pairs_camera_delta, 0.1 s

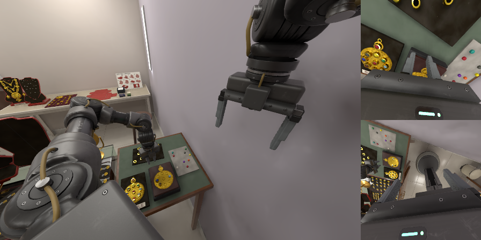R 147 26 278, 0 83 56, 78 35 -52, 110. L -181 255 752, 0 83 56, 82 -32 48, 29. Base. Camera 716, 0 -83 -56

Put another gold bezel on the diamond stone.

R: position x=+0 y=+0 z=+0 | L: position x=-44 y=-7 z=+33 rotation rx=+0.3 ry=+0.0 rz=+0.0 | base forward=+0 left=+0 turn_left=+0.0
